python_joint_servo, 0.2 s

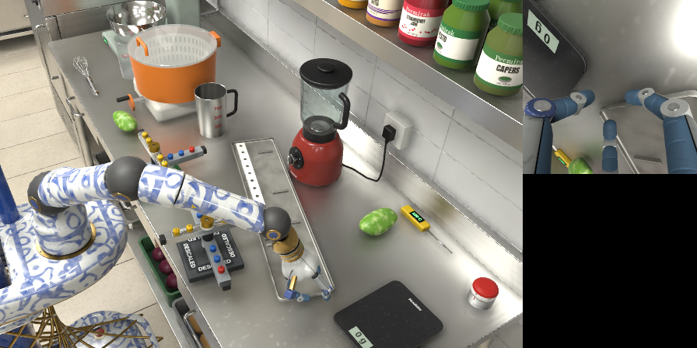R joints 63 53 30 65 -26 41 -138, 551 -498 46, 37 -26 -89, -19 92 -34, 42, tips 0 -29 146, 25 15 147, -25 15 147. Torso joints 522. Base. Camera 27 -1113 1107, 38 65 -65, 87 -49 2
arm.servo_j([1.099, 0.920, 0.524, 1.140, -0.456, 0.724, -2.411])
arm.gripper.move(0.042)
arm.move_thumb(0.000, -0.029, 0.146)
arm.move_index(0.025, 0.015, 0.147)
arm.move_middle(-0.025, 0.015, 0.147)
torso.move(0.522)
base.move(0.000, 0.000, 0.000)

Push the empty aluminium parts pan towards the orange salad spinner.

arm.servo_j([1.108, 0.921, 0.530, 1.143, -0.454, 0.718, -2.423])
